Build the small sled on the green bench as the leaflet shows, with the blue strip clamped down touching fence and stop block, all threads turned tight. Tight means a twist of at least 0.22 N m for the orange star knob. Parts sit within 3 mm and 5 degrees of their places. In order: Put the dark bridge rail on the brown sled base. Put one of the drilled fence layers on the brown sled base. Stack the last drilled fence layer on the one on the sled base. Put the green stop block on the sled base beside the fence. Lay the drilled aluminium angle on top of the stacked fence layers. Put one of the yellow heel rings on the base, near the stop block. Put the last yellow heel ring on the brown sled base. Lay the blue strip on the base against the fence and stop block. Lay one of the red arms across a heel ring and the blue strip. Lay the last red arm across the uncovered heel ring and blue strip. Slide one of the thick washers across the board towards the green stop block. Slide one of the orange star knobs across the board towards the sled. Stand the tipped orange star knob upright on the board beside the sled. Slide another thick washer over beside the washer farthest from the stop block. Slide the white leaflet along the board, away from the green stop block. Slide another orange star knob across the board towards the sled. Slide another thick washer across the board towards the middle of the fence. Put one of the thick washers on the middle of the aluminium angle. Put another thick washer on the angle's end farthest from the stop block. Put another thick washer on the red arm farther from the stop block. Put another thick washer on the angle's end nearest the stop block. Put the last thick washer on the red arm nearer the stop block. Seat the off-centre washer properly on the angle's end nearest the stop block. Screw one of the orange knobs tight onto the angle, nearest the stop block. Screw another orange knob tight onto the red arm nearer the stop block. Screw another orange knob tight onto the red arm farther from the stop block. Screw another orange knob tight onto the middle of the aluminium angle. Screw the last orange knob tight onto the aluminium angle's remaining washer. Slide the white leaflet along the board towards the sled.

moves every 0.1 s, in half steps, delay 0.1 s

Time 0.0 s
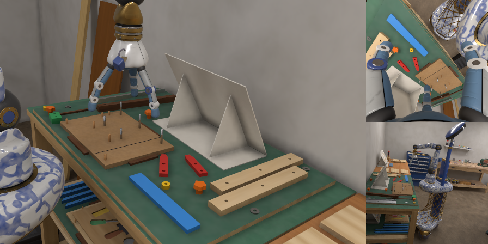C523 R472580452499600500417499556142t500418647i571541647m429541647e396504427

hold
B501503497
B503512490
B505523481
B508533473
B511542465
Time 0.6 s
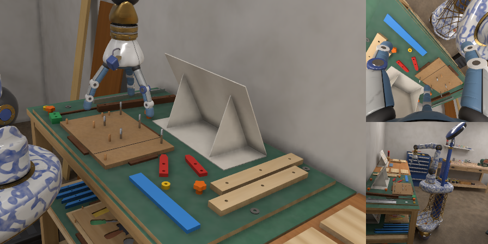C523 R469580454499600500420499559142t500418647i571541647m429541647e393504431

B513549460
B514553456
B515555454
B515554455
B513551458
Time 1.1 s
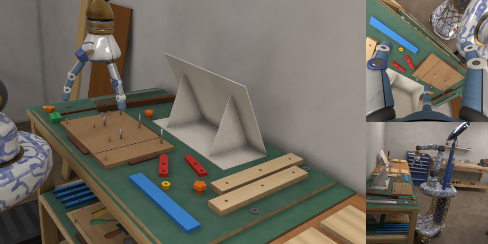C523 R454580464499600500430499571142t500418647i571541647m429541647e376504451

B511545463
B509537470
B507525479
B504514488
hold
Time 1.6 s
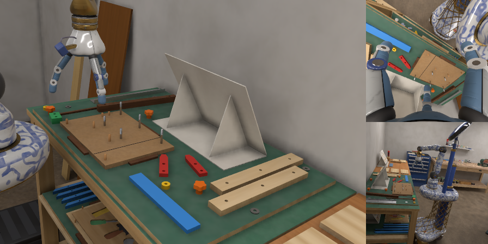C523 R445579472499600500438500579142t500418647i571541647m429541647e365504470

hold
hold
hold
R503506525t500503500i498499500m502499500
R507514549t500508500i493496500m507496500
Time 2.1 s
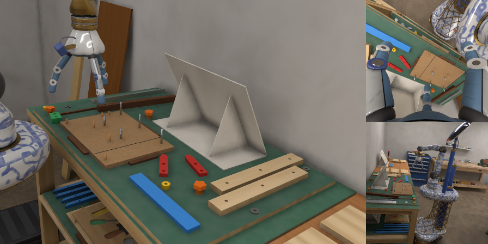C523 R444580472499600500438499579142t500418647i571541647m429541647e364504472

R510522575500502500500t500512500i490494500m510494500
R511526590t500511500i491495500m509495500
R512528598502502499500t500508500i491495500m509495500
R513528600502502499500t500506500i491495500m509495500
R513528600t500505500i491495500m509495500
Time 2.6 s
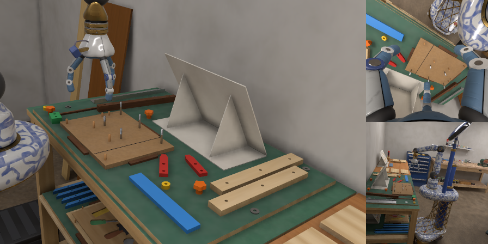C523 R447586495499600500440500580118t500433647i558533647m442533647e369503477

R514530601502502499500t500505500i491495500m509495500
R514530601t500506500i491495500m509495500
R514528601502502499500t500507500i491494500m509495500
R513528600502502499500t500508500i490494500m510494500
R513528600502502499500t500508500i490494500m510494500
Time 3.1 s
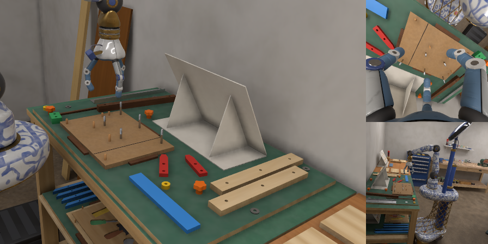C523 R450594521499600499441500581091t500442647i544526647m455526647e380503489

R513530600502502499500t500508500i490494500m510494500
R514530601502504499500t500508500i490495500m510494500
R514528601t500509500i495497500m505497500
R514528601t500512500i496498500m504498500
R513528600503502497500t500508499i499499499
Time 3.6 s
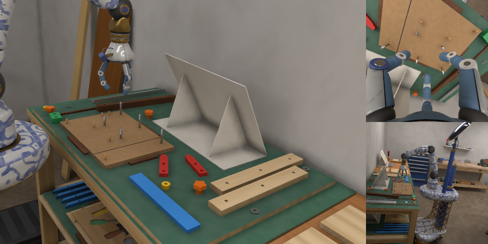C523 R453602548499600499443500582064t500455647i532519647m468519647e390507506

R514528601t500506498i490494497m510494497
R513528600502502499500t500502500i499499500m501499500
R514530601502502499500t500503500i496498500m504497499
R516530601t500510498i491495497m509495497
R514528601502502499500t500502500i503502500m497502500
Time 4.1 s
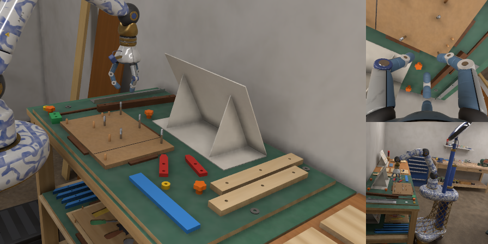C523 R456610575499600499444500583050t500464646i527516646m473515646e398517524

R514528601502504499500e523560568
R516530601e521566569
R516530601501502497500
R515530599
R513528600504502499500
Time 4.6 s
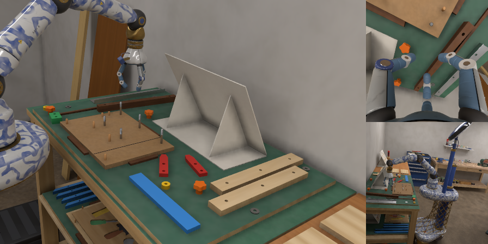C523 R459618602499600498446501584054t500465646i530517646m470517646e406534542

R513526593
R512522572504502499500
R510516550502502499500
R504506524
hold
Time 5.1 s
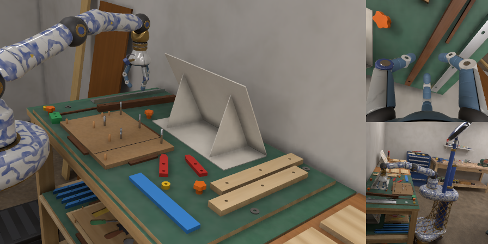C523 R462624620499600499448500585054t500465646i531518646m470518646e414561554

R501498502
hold
hold
hold
R496524499
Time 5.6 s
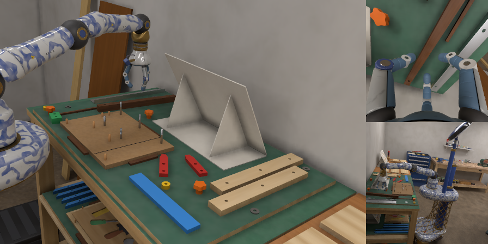C523 R462624621500600500448500585054t500465646i531518646m470518646e415563554

R493550498500498500500
R493558498
R496558499
R498554501
R500546500
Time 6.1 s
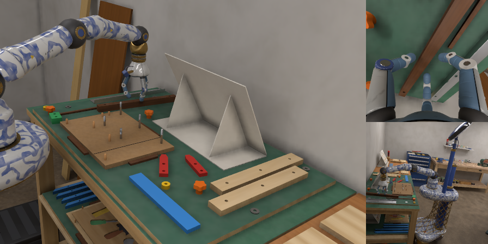C523 R460637621499600500447500585054t500465646i531518646m470518646e414563555

R500526500
hold
hold
Rt500502500i498499500m502499500
Rt500508500i493496500m507496500
Rt500511500i490494500m510494500
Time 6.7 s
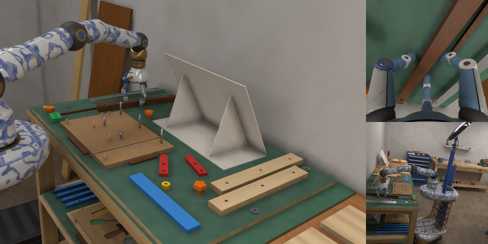C523 R460642621500600500447500585054t500465646i530518646m470517646e414565556

Rt500511500i490494500m510494500
Rt500511500i490494500m510494500
Rt500501499i499499499m501499499
Rt500505497i495496497m505496497
Rt500510495i491492494m510492494
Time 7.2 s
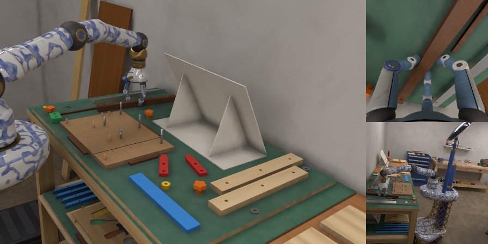C523 R460642621500600500447500585032t500476648i520513647m480513647e414565556

Rt500512495i489491494m511491494
Rt500513495i490491495m510491495
Rt500514494i493492496m506491496
Ri496492497m504491497
Rt500513495i497491497m503491497
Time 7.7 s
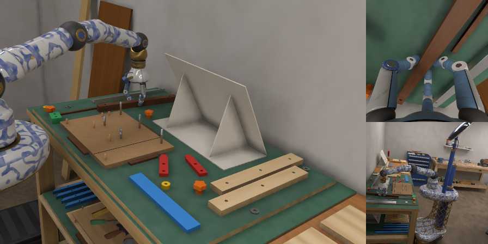C523 R460642621500600500447500585025t500475646i514511644m486511644e414565556

R500496500i492493496m508493496
R500474500
R499448498
R499422498
R495408498
R478410493500506500500
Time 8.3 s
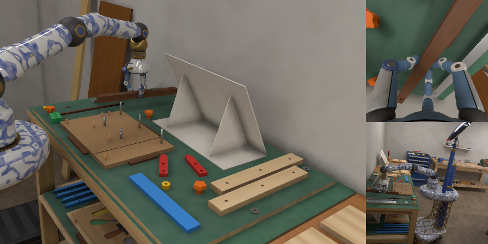C523 R460629621500600500447500585022t500475646i511511643m489511643e413561555

R460428489500514500500
R448452487500522500500
R446474486500530500500
R438490482500536500500e442440487
R429496481500538500500e438446488
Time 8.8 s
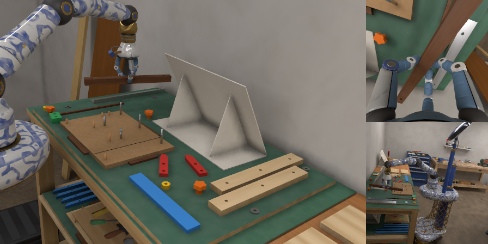C523 R450616618500600501461500592022t500475646i511511643m489511643e404544551

R427498480500536500500e441450485
R425500481501536502500
R427500480499536503500
R427500480498536501500
R427502482498536501500
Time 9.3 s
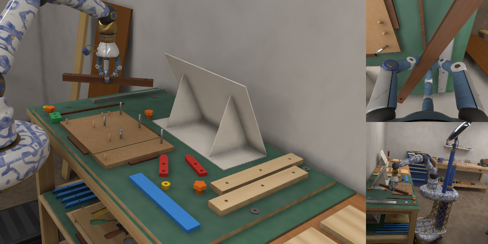C523 R429616612500600501498499600022t500475646i511511643m489511643e389531546

R425502483501536502500
R425500481501536502500
R425500481499536503500
R425502483498536501500
R427502482500536500500
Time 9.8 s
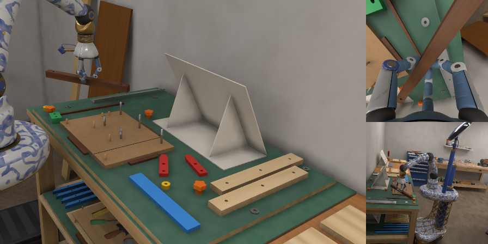C523 R409617607500600501531499595022t500475646i511511643m489511643e376523540

R425500481501536502500e454482479
R427500480501536502500
R427502482498536501500
R427502482499536503500
R425502481501534502500
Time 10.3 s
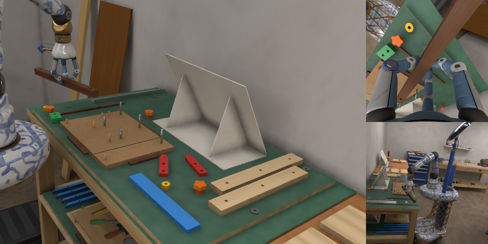C523 R389618602500600501562499579021t500475646i511511643m489511643e365518534

R429500481500532500500
R443500485498528501500
R461500491499520503500
R479500495501510502500
hold
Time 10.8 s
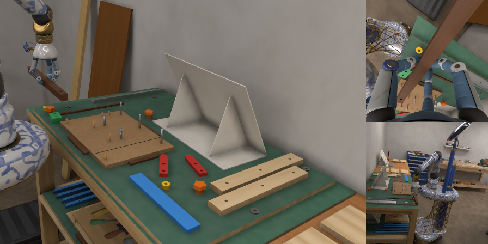C523 R374618598500600501579500561021t500475646i511511643m489511643e358516529

hold
hold
hold
hold
B500496500
B500488500
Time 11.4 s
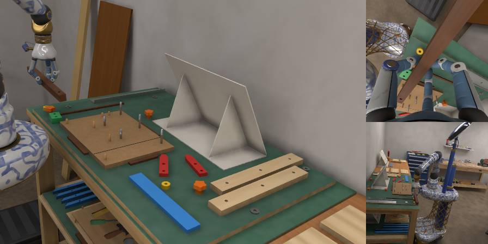C523 R374618598500600501579500561021t500475646i511511643m489511643e357515528

B500478500
B500470500
B500462500
B500455500
B501449500
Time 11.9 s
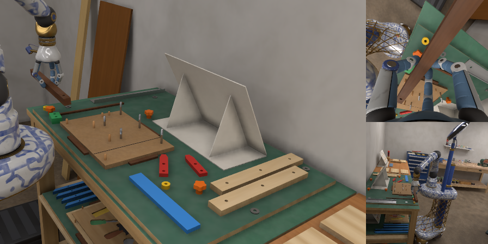C523 R381618588500600501579500561021t500475646i511511643m489511643e365515518

B501445500
B500440500
B500437500
B500436500
B500437500
